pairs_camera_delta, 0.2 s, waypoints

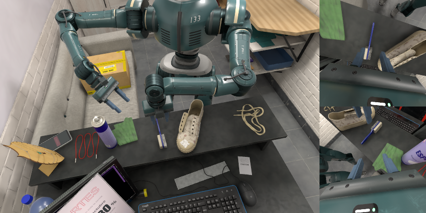R -163 -7 869, 67 66 35, -45 73 -51, 56. L 2 56 824, 10 60 79, 98 -21 4, 44. Base. Camera 785, -9 -61 -79

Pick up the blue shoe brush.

R: position x=+0 y=+0 z=+0 | L: position x=-7 y=+4 z=-1 rotation rx=-0.5 ry=-0.9 rz=-0.8 | base forward=+0 left=+0 turn_left=+0.0
